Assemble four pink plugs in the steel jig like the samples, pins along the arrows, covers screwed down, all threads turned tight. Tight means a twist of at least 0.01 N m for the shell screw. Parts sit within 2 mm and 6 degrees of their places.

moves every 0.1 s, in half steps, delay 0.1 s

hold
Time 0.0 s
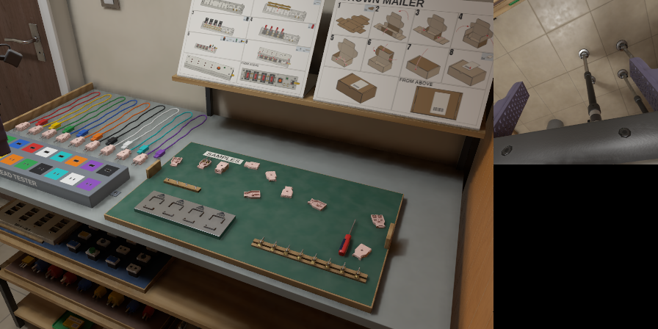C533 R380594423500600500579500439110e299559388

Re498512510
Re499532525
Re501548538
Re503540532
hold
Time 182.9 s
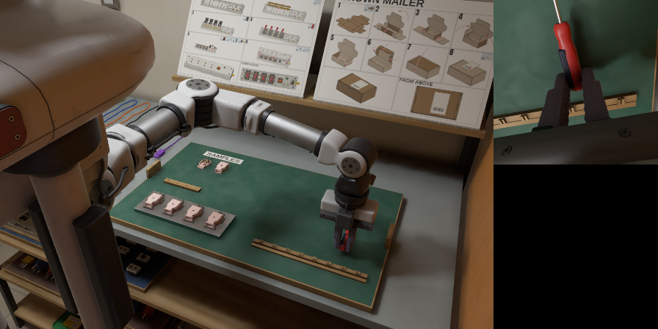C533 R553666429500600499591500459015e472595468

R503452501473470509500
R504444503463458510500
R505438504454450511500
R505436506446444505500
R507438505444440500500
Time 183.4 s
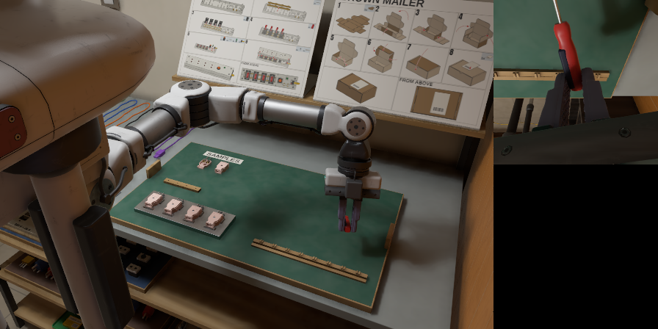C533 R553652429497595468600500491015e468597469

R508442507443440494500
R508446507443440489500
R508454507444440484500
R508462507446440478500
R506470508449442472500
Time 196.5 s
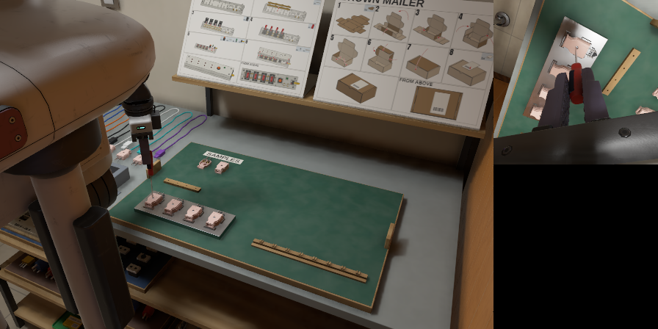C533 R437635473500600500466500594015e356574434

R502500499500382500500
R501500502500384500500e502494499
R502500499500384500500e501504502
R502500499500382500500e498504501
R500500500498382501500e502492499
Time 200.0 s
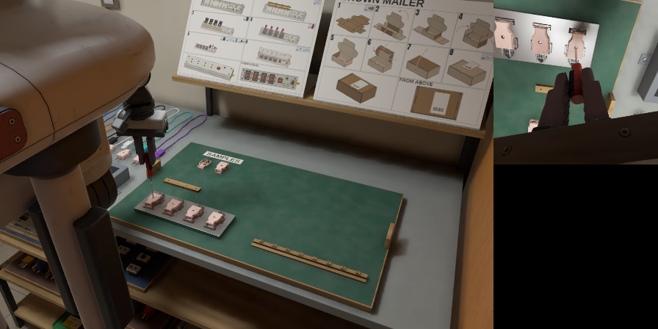C533 R438637473500600501402500518015e356578435

R498506501498616501500
R498506501500616500500
R498506501500618500500
R498506501500618500500
R498506501501618502500
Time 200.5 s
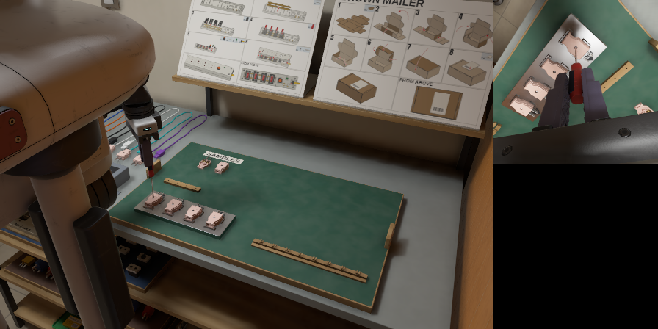C533 R437637473501600501462500593015e355586436

R498506501501616502500
R499506503501616502500
R499506503501616502500
R499506503501618502500e500494500
R499506503501618502500
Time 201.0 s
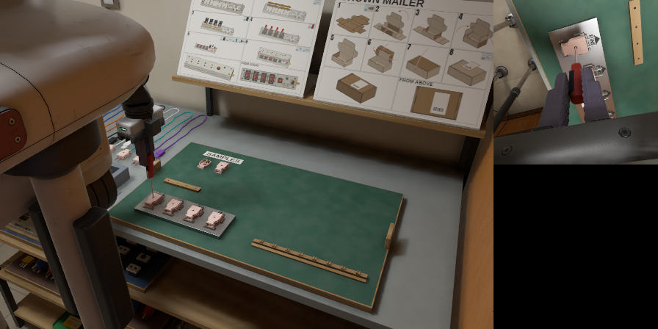C533 R437637473501600500557499582015e355592438

R499506503501616502500
R499506503501616502500
R499506503501616502500e500490500
R501506502503614501500e501478497
R501506502503592501500
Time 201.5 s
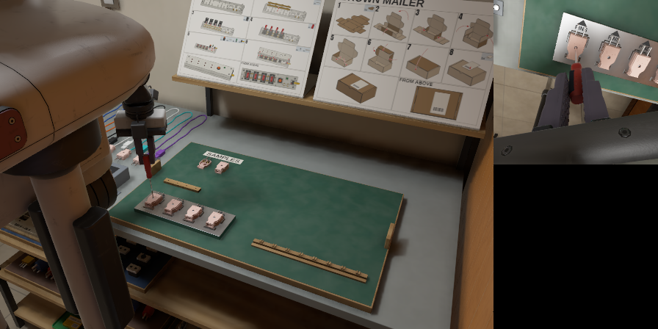C533 R437637474501600500600499497015e355592438

R501504502501566502500
R499500503500536500500
R499494503500512500500
R498490501503488501500
R500490500501466502500
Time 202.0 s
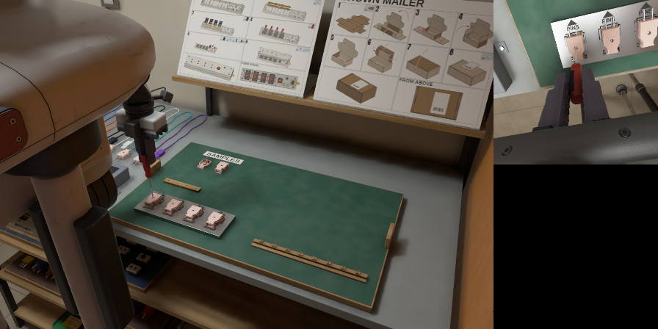C533 R437636474500600500591499459015e355591438

R500496500500432500500
R500500500499402498500
R497500499500386500500
R497500499500384500500
R499500498500384500500
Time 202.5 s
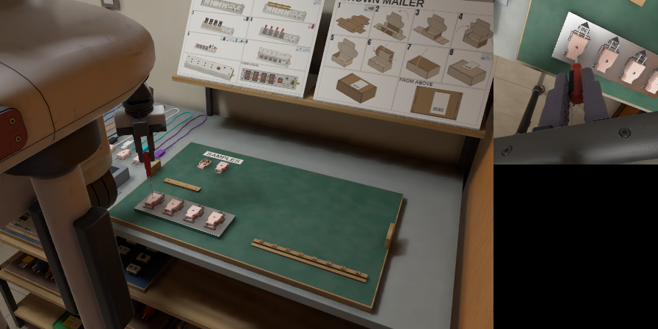C533 R437635474500600500596500530015e355586437

R499500498499384498500
R501500497500382500500
R499500498498382501500
R501500497498384501500e504482498
R501500497499384498500
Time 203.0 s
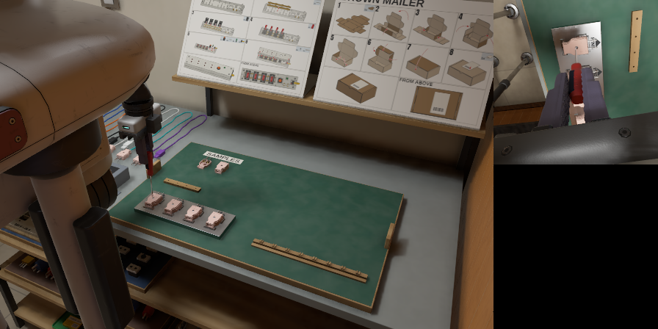C533 R437635473500600500526500597015e356577434

R501500497500382500500
R499500498500382500500
R502500499500382500500
R502500499500384500500e509464491
R502500499500384500500e502494499
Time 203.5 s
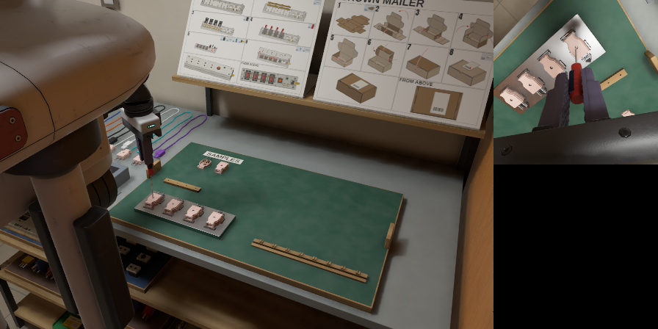C533 R437635473501600500431500573015e356570432

R502500499500382500500e501502502
R500500500498382501500e501500502
R501500502498384501500e505492502
R501500502500384500500e499508503
R503500501500382500500e500498500
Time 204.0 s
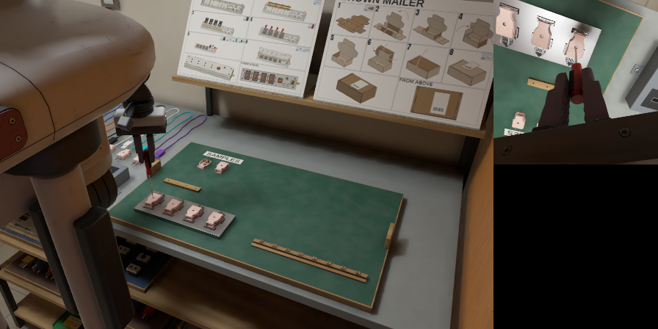C533 R438635473500600500402500481015e357568432

R500500500500382500500e501502502
R500500500498386501500e501500502
R501500502498408501500
R501500502498436501500
R500500500500466500500e501492497
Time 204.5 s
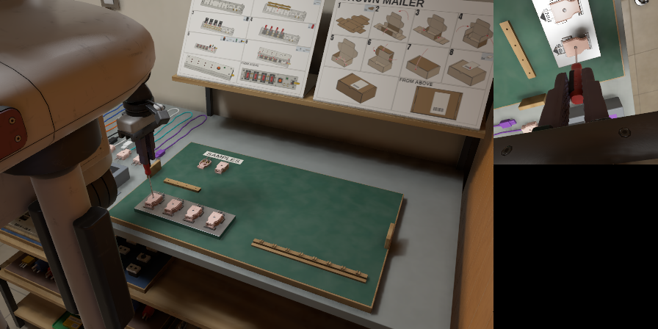C533 R438635473500600500455500411015e357568432

hold
hold
hold
hold
R500506500
R498510501
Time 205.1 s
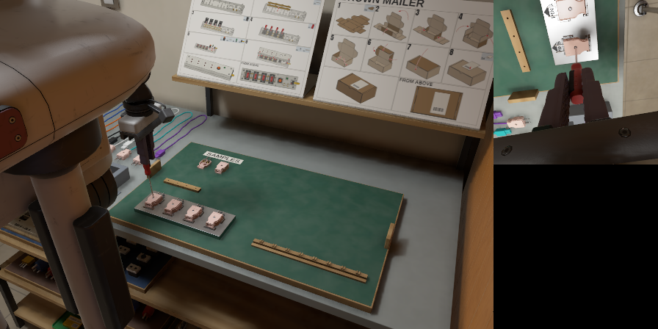C533 R438635473501600500464500407015e358567432

R501510502
hold
R501504506
R503504510
R504504512
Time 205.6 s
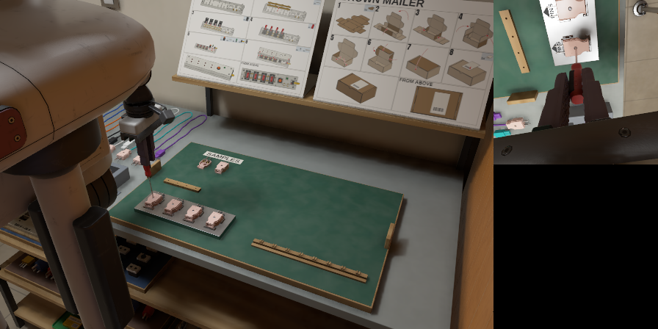C533 R438636473500600499464499407015e358567433

R504504512
R501504502
R497506495504504500500
R498508492504522500500
R498508496502548499500
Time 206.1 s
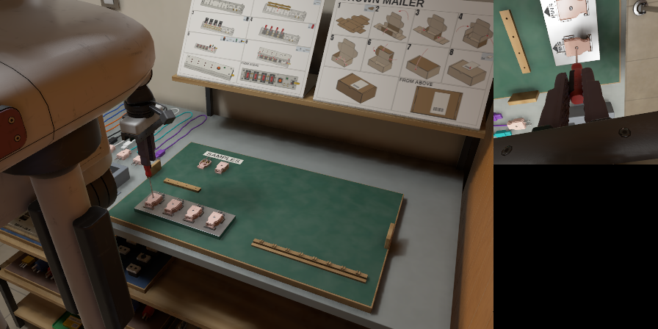C533 R438637474500600500462500407015e358567433

R499506498500580500500
R499506498500602500500
R499506498500614500500
R499506498500616500500
R497506499500616500500e493546508
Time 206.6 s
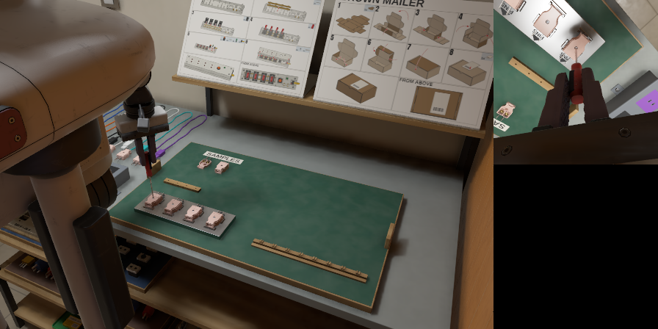C533 R438637473500600501409500459015e356573434

R498506501500616500500
R498506501500618500500
R498506501500618500500
R498506501500618500500
R498506501500616500500
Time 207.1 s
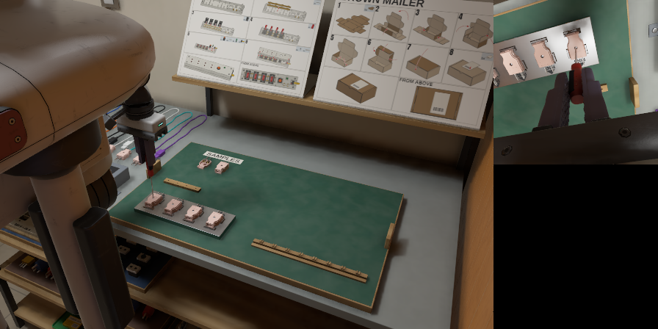C533 R438637473500600500416500555015e355582436

R498506501500616500500
R498506501500618500500
R498506501500618500500
R499506503501616502500
R499506503501616502500
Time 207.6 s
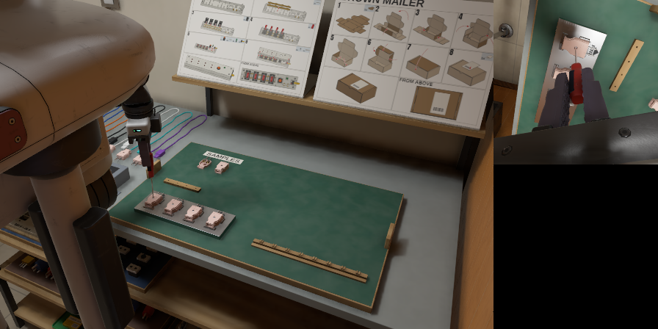C533 R437637473501600500501500600015e355589437

R499506503501618502500e502506504
R499506503500618500500e499492498
R499506503500616500500
R499506503503616501500
R501506502503616501500
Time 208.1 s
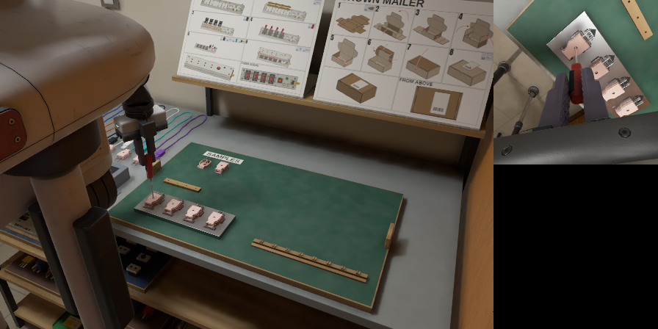C533 R437637474501600500584500554015e355591438

R501506502503618501500e499490498
R501506502501614502500e499478498
R501506502500592500500
R499504503501564502500
R499498503500534500500
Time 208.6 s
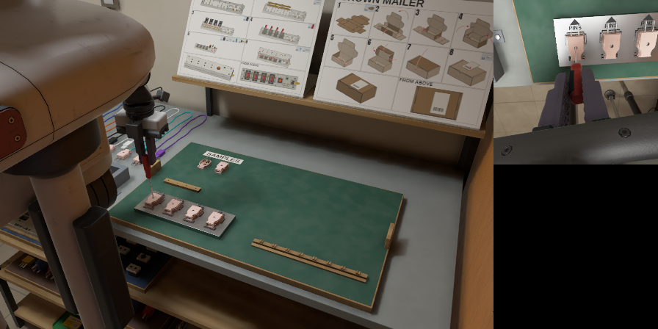C533 R438637474500600500595499468015e355591438

R498492501502512499500
R498490501503488501500
R500492500501466502500
R500496500500432500500
R500498500500404500500
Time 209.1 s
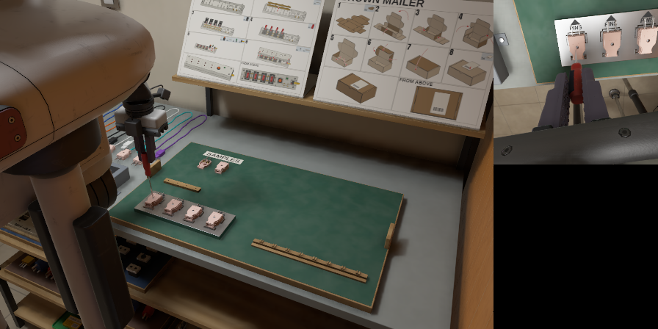C533 R438635474500600500596500473015e355590438

R499500498500388500500
R499500498497384499500
R497502499499382498500
R497500499500382500500
R499500498500384500500
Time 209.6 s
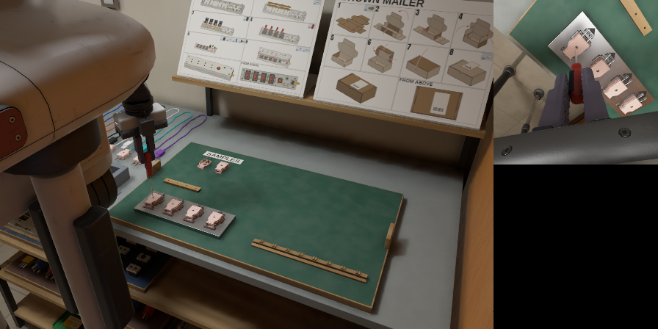C533 R437636474500600500576500565015e355583436

R501500497500384500500
R501500497500382500500e501478493
R501500497500382500500
R501500497499382498500
R499500498500384500500e507468492
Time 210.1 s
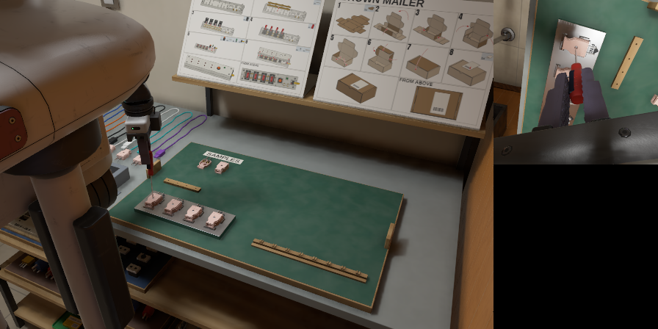C533 R437635473500600501485499599015e356576434

R500500500498384501500
R502500499498382501500
R502500499500382500500e501490497
R502500499500382500500e500500500
R502500499500384500500e502496499
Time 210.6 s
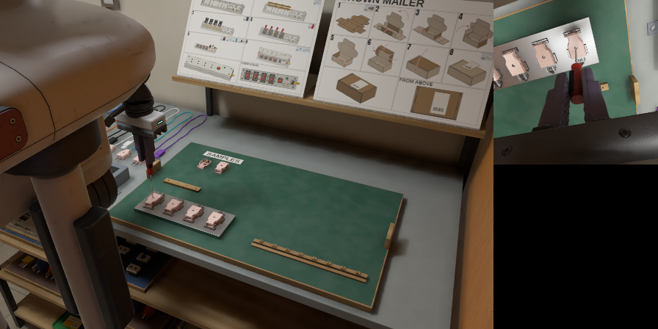C533 R438635473500600500408500540015e357568432

R501500502500384500500e505484497
R500500500500384500500e498506501
R500500500500382500500e498504501
R501500502498382501500e500508504
R501500502498386501500e502504504
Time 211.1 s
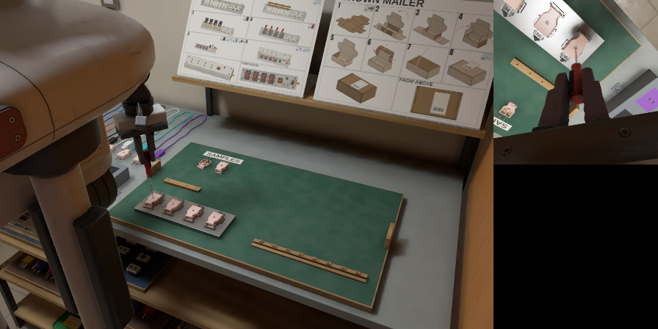C533 R438635473501600500418501443015e357568432

R501500502500408500500
R500500500501436502500
R500500500500466500500
hold
R500500500
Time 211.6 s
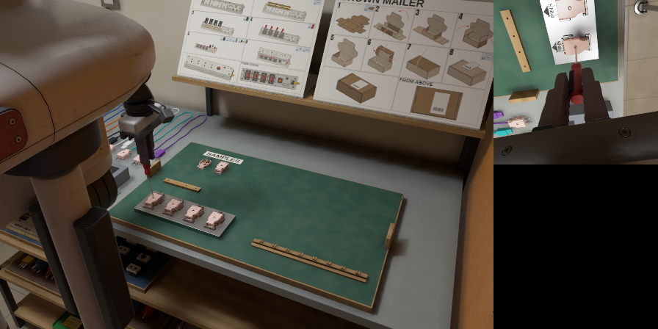C533 R438635473500600500464501407015e358566432

Re499506503
hold
hold
hold
R500506500
R500512500
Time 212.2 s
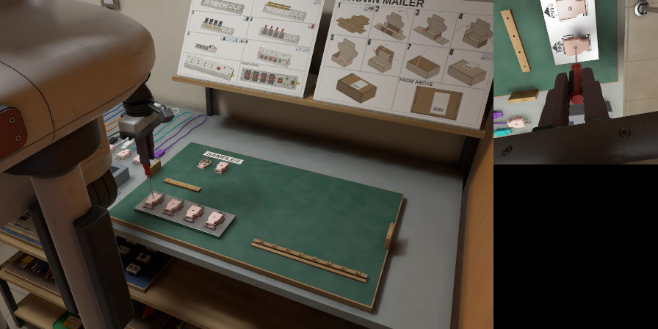C533 R438635473501600500464501407015e357567432

hold
R499504503
R501504506
R503504510
R504504512
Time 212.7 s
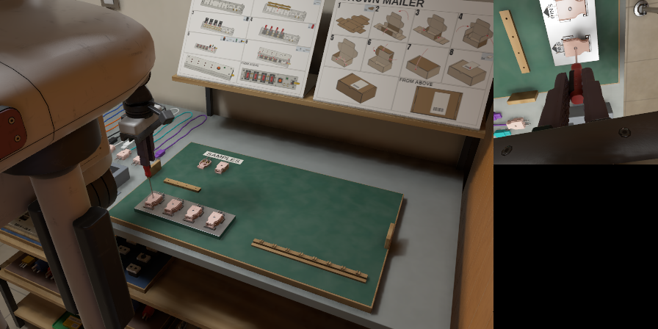C533 R438637473501600500464500407015e358568433

R504506512
R501504502
R497506495504504500500
R496508493504522498500
R498506496502548499500
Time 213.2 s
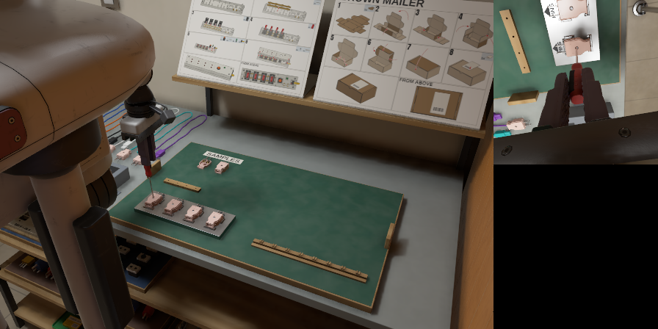C533 R438637474500600500463500407015e358567433

R499506498500578500500
R500506500500602500500
R499506498500612500500
R499506498500616500500
R499506498500616500500
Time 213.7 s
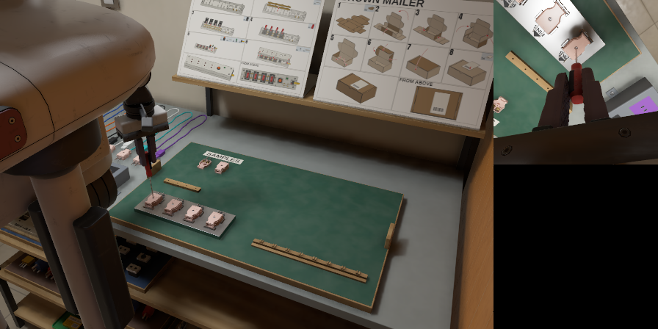C533 R438637473500600500413500450015e356573434

R497506499500616500500e492544506
R497506499500616500500
R498506501500616500500
R498506501500616500500
R498506501500616500500
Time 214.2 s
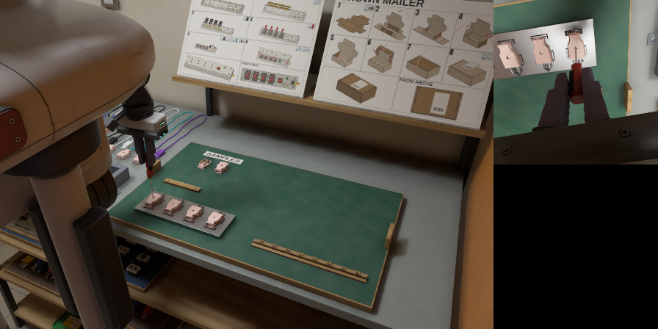C533 R438637473500600501411500545015e355582436

R498506501500616500500
R498506501501616502500
R499506503501616502500
R499506503500616500500
R499506503500616500500
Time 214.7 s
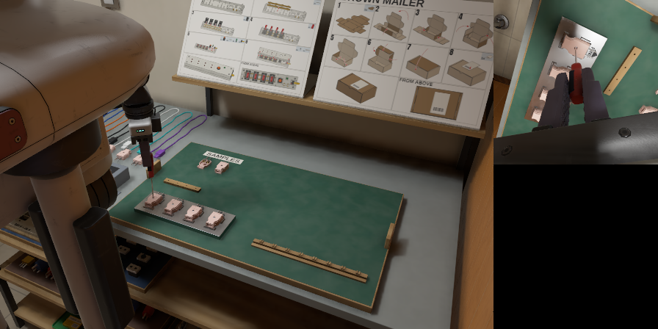C533 R437637473500600501489500599015e355589437

R499506503500616500500e501506502
R499506503501616502500e500490500
R499506503501616502500
R499506503503616501500
R499506503502612499500
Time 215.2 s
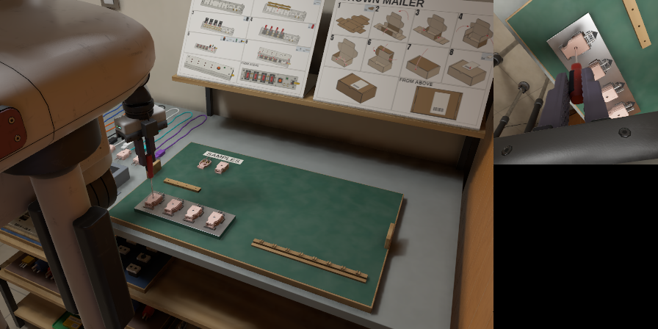C533 R437637473500600500577500563015e355591438

R499506503500592500500e497504499
R501504502501566502500e498472496
R500498500501536502500
R500492500503512501500
R498490501501488502500
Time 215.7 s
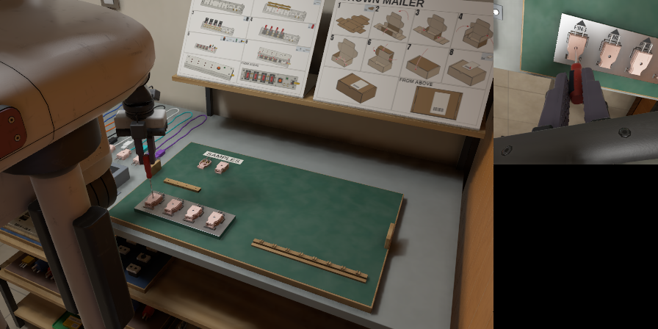C533 R438637474500600500600500500015e355590438

R498492501500466500500
R500496500500440500500
R500498500500418500500
R499500498500408500500
R497500499500406500500
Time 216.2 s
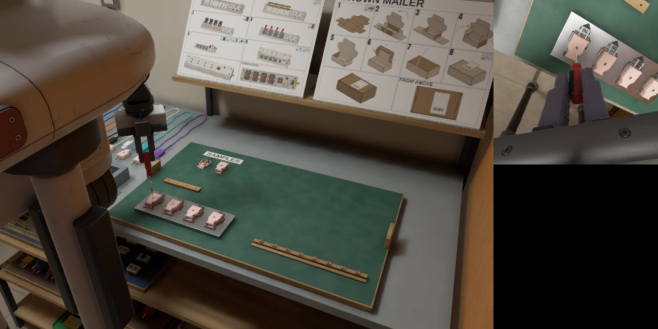C533 R437635474500600500593500536015e355586437

R500500500500404500500
R500500500499404498500
R500500500499404498500
R499500498500408500500
R500500500498422501500
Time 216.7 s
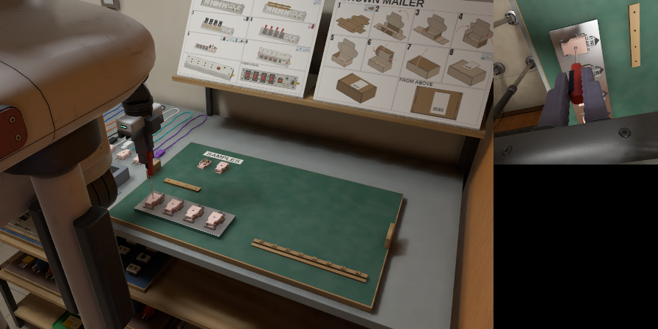C533 R437635474501600500537499593015e355579435

R500500500500442500500e502496499
R500500500500468500500
R500500500500488500500
hold
hold
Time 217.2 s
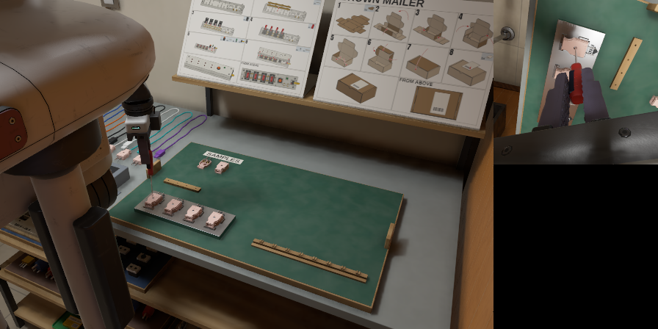C533 R437635474500600500494500600015e355577434

R502508499
R502512499
R502510499
R501504497
R499504494
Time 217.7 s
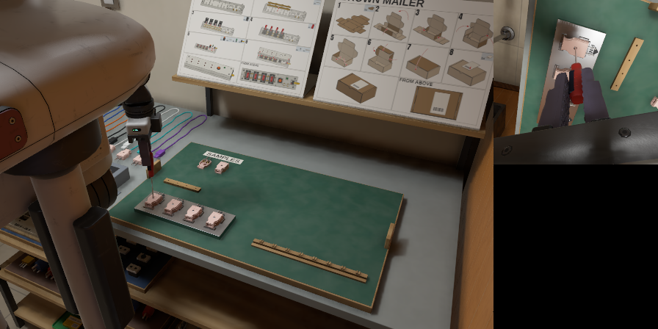C533 R437637474500600500494500600015e356578435

R500504491
R501504488
R502504490
R499506498
R499508507496504500500
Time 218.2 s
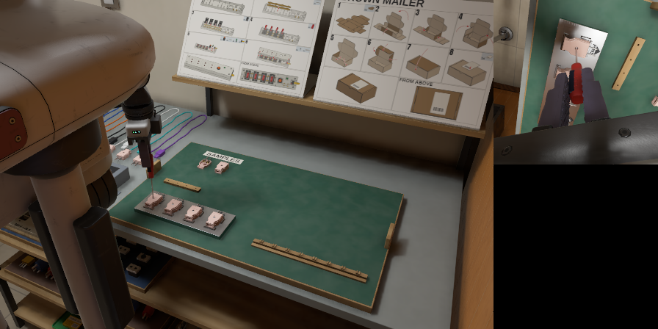C533 R438637472500600502494498600015e355577434

R498506510497522499500
R499506507500546500500
R499506503502562499500
R499506503502570499500
R499508503500574500500
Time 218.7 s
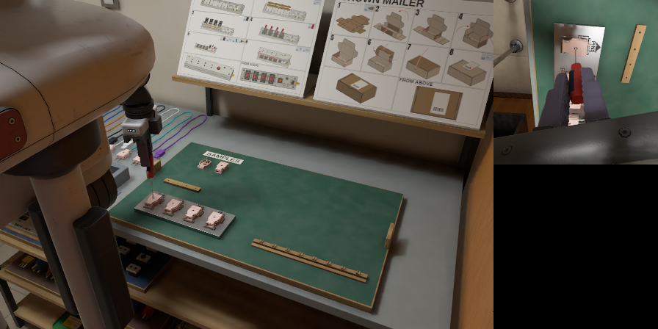C533 R437637473500600500520500598015e355580435

R501508502501574502500
R501508502503574501500
R501508502503570501500
R499508503500556500500
R499508503500542500500
